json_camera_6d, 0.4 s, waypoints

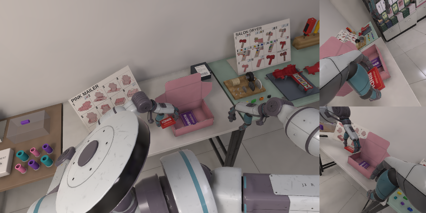R 392 83 1138, -8 65 75, -54 -66 52, 41, tips 21 27 154, 30 89 155, 5 89 154. L 42 82 1281, 7 60 80, -90 38 -21, 80, tips 22 -8 153, 30 -109 154, 6 -109 155. Base. Camera 2029, -11 -63 -77
{"right": {"position": [0.392, 0.083, 1.138], "rotation": [-0.838, 0.362, -0.409, -0.540, -0.664, 0.518], "gripper": 0.041, "thumb": [0.021, 0.027, 0.154], "index": [0.030, 0.089, 0.155], "middle": [0.005, 0.089, 0.154]}, "left": {"position": [0.042, 0.082, 1.281], "rotation": [0.427, 0.707, -0.563, -0.902, 0.381, -0.205], "gripper": 0.080, "thumb": [0.022, -0.008, 0.153], "index": [0.030, -0.109, 0.154], "middle": [0.006, -0.109, 0.155]}, "base": [0.000, 0.000, 0.000]}

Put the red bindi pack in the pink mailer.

{"right": {"position": [0.392, 0.083, 1.138], "rotation": [-0.838, 0.361, -0.410, -0.540, -0.665, 0.517], "gripper": 0.041, "thumb": [0.021, 0.028, 0.154], "index": [0.030, 0.089, 0.154], "middle": [0.006, 0.089, 0.154]}, "left": {"position": [0.181, 0.028, 1.332], "rotation": [0.329, 0.746, -0.579, -0.941, 0.313, -0.131], "gripper": 0.066, "thumb": [0.022, -0.016, 0.153], "index": [0.030, -0.104, 0.155], "middle": [0.006, -0.106, 0.155]}, "base": [0.000, 0.000, 0.000]}
